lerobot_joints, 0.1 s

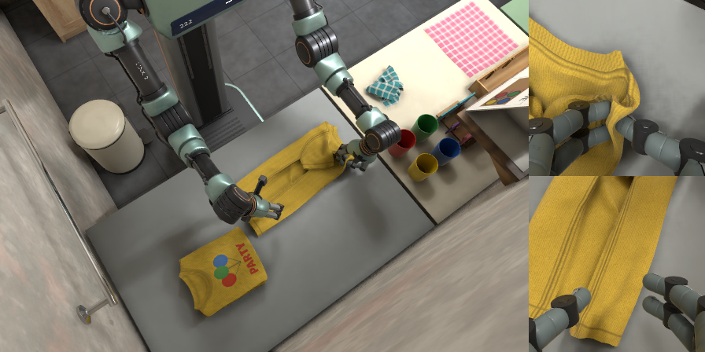R joints 32 -2 77 25 -107 -21, 576 -124 95, 0 43 -90, 87 45 21, 46, tips 0 -32 146, 12 31 147, -12 31 147. L joints 42 -2 49 7 -100 -156, 585 182 17, -16 -14 -98, 91 36 -21, 1, tips 0 7 139, 12 -11 142, -12 -11 142. Torso joints 723. Base. Camera 813 -303 1197, -27 19 -94, 56 83 1
{"right_j1.pos": 31.7, "right_j2.pos": -1.8, "right_j3.pos": 77.0, "right_j4.pos": 25.1, "right_j5.pos": -106.6, "right_j6.pos": -21.4, "right_grip.pos": 37, "right_thumb_x.pos": 0.0, "right_thumb_y.pos": -32.4, "right_thumb_z.pos": 145.7, "right_index_x.pos": 11.5, "right_index_y.pos": 31.2, "right_index_z.pos": 147.1, "right_middle_x.pos": -11.5, "right_middle_y.pos": 31.0, "right_middle_z.pos": 146.7, "left_j1.pos": 41.5, "left_j2.pos": -2.3, "left_j3.pos": 49.4, "left_j4.pos": 6.8, "left_j5.pos": -100.0, "left_j6.pos": -155.8, "left_grip.pos": 1, "left_thumb_x.pos": 0.0, "left_thumb_y.pos": 6.9, "left_thumb_z.pos": 138.9, "left_index_x.pos": 11.5, "left_index_y.pos": -10.8, "left_index_z.pos": 142.2, "left_middle_x.pos": -11.5, "left_middle_y.pos": -11.2, "left_middle_z.pos": 142.3, "t1.pos": 722.8, "forward.pos": 0.0, "left.pos": 0.0, "turn_left.pos": 0.0}

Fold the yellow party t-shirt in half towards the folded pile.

{"right_j1.pos": 31.7, "right_j2.pos": -1.8, "right_j3.pos": 76.9, "right_j4.pos": 25.0, "right_j5.pos": -106.5, "right_j6.pos": -21.4, "right_grip.pos": 37, "right_thumb_x.pos": 0.0, "right_thumb_y.pos": -33.0, "right_thumb_z.pos": 145.7, "right_index_x.pos": 11.5, "right_index_y.pos": 31.3, "right_index_z.pos": 147.0, "right_middle_x.pos": -11.5, "right_middle_y.pos": 31.1, "right_middle_z.pos": 146.6, "left_j1.pos": 43.1, "left_j2.pos": -2.1, "left_j3.pos": 46.4, "left_j4.pos": 7.7, "left_j5.pos": -100.4, "left_j6.pos": -155.8, "left_grip.pos": 0, "left_thumb_x.pos": 0.0, "left_thumb_y.pos": -0.7, "left_thumb_z.pos": 137.1, "left_index_x.pos": 11.5, "left_index_y.pos": -1.9, "left_index_z.pos": 140.0, "left_middle_x.pos": -11.5, "left_middle_y.pos": -2.3, "left_middle_z.pos": 140.2, "t1.pos": 722.9, "forward.pos": 0.0, "left.pos": 0.0, "turn_left.pos": 0.0}
